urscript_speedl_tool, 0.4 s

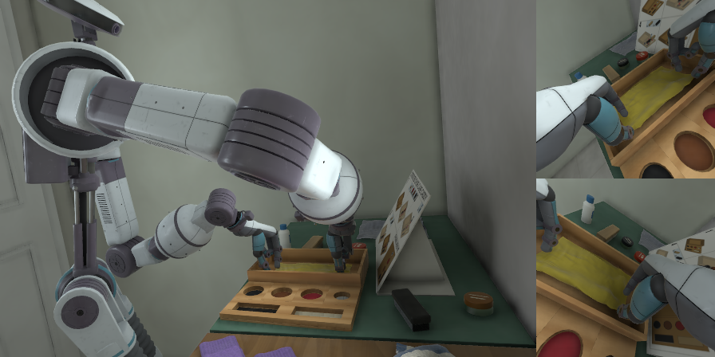R 156 428 984, -3 100 1, 36 0 93, 13, tips 21 35 154, 23 81 155, 9 54 92. L -45 427 1059, 14 98 -10, -61 0 -79, 12, tips 21 -35 153, 23 -81 155, 9 -54 93. Base. Camera 475, -2 15 99, 99 13 0

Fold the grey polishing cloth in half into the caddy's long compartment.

speedl(in_tool([0.000, -0.013, -0.030, 0.00, 0.00, 0.00]), a=5) # right
rq_move(229) # right
set_thumb([0.000, 0.000, 0.000]) # right
set_index([0.000, 0.000, 0.000]) # right
set_middle([0.000, 0.000, 0.000]) # right
speedl(in_tool([0.009, 0.012, -0.029, 0.00, 0.00, 0.00]), a=5) # left
rq_move(229) # left
set_thumb([0.000, 0.000, 0.000]) # left
set_index([0.000, 0.000, 0.000]) # left
set_middle([0.000, 0.000, 0.000]) # left
set_base([0.000, 0.000, 0.000])
